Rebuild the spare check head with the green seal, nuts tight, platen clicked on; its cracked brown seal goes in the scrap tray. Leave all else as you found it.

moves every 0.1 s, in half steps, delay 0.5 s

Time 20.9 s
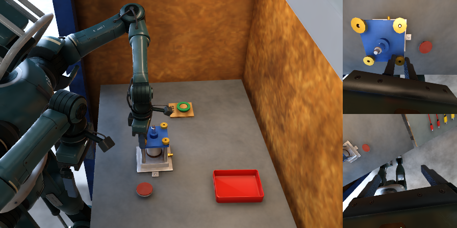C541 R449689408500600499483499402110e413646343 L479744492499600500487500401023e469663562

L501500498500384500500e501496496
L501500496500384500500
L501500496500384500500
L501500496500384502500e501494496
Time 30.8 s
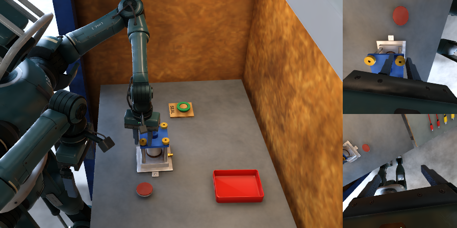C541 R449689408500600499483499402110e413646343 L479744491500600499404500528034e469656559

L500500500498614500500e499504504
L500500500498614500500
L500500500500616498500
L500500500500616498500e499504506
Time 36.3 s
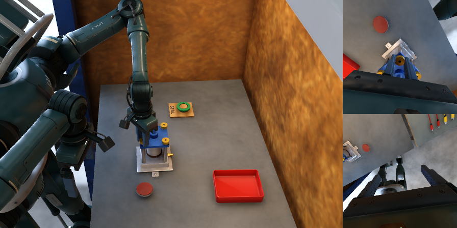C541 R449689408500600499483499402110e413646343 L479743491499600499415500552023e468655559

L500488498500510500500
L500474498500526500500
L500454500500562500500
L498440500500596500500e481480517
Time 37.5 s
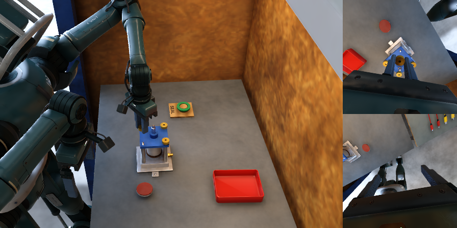C541 R449689408500600499483499402110e413646343 L478723490500600499454501589023e463649562

L481580470500612500500e536542461
L483582471498612500500e534546459
L483584473498614499500e530546462
L484584475498614499500e526546463
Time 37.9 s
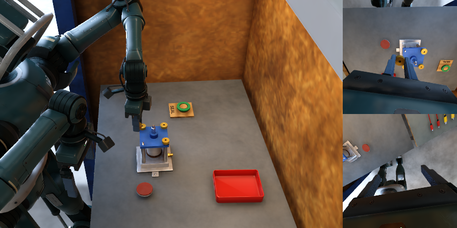C541 R449689408500600499483499402110e413646343 L474724483499600500546501589023e468652556

L485584479500612500500e523548460
L487584480500612500500e521546456
L487584480498614500500e517544459
L488582482498614500500e513542460
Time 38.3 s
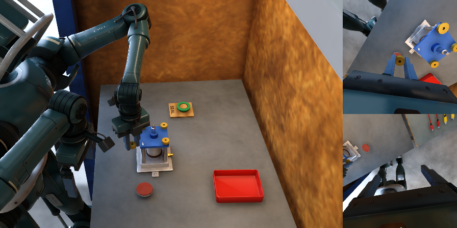C541 R449689408500600499483499401110e413646343 L470739477499600500594501535023e476661547

L491574488498612499500e509534461
L494560491500606498500
L497542495500574500500
L498528499500538500500
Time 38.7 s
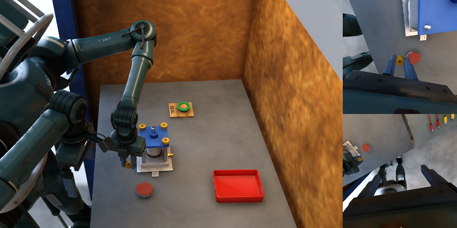C541 R449689408500600499483499402110e413646343 L467758472499600500589501454023e480671538

L500512500500514500500
L500504500
hold
hold
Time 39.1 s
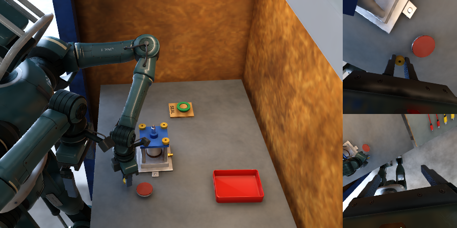C541 R449689408500600499483499401110e413646343 L465773470500600500529500404023e482677531

L500500500500500500511
hold
hold
hold
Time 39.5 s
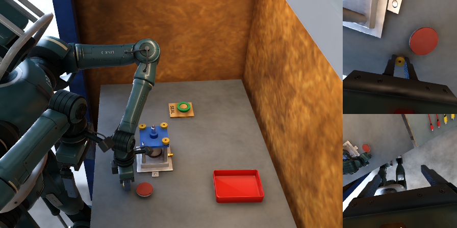C541 R449689408500600499483499402110e413646343 L465775470500600500519500402023e482678530

hold
hold
L502466501500508500505
L503428503500518500500
L509404512500528500500
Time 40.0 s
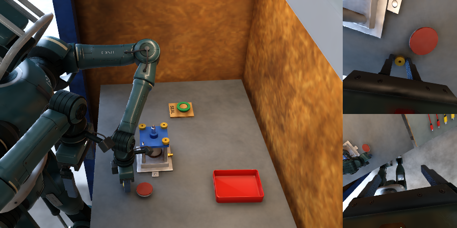C541 R449689408500600499483499402110e413646343 L465775470500600500519500402034e482678530

L515398521500534500500
L524398533500536502500
L531402544500536502500
L539408554500536500500
L543416562500536500500e453464579
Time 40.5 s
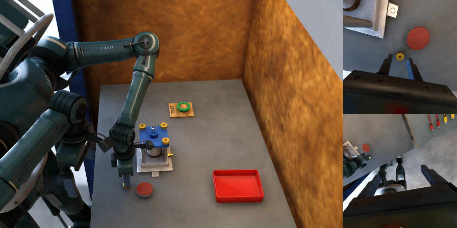C541 R449689407500600499483499402110e413646343 L466760472500600499504499400039e481669535

L549428571502536501500
L555440576502538501500
L560456582500538500500
L564472588500536500500
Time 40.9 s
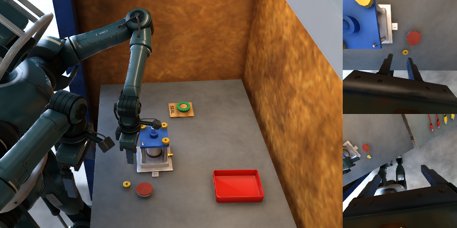C541 R449689408500600499483499402110e413646343 L472741480500600499480499402039e473658550

L559502585502536500500
L552530574502538500500e479524532
L537560553502538500500
L524578531502534500500
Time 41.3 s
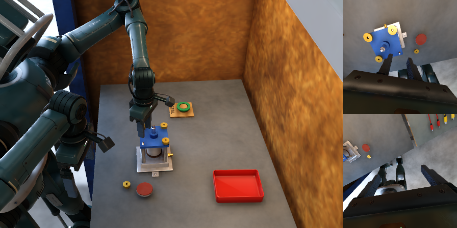C541 R449689408500600499483500402110e413646343 L484728496499600499454498411039e463656567

L511574514502522500500
L503556505500510498500
L500528500500504498500
hold
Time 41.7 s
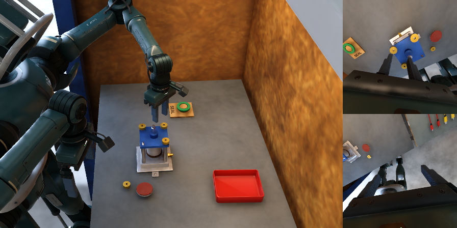C541 R449689408500600499483499402110e413646343 L495733511499600499432499427039e458662575

L500500500
hold
hold
hold
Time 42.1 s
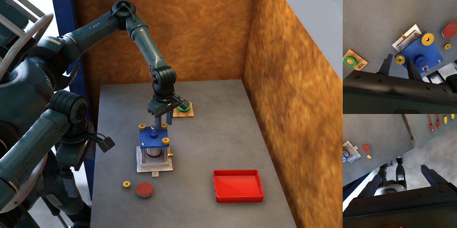C541 R449689408500600499483499402110e413646343 L496745513499600499424499435039e459667575

L501500498500500500461
L503500497
L503500497
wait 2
L502500500500454500500e501496498
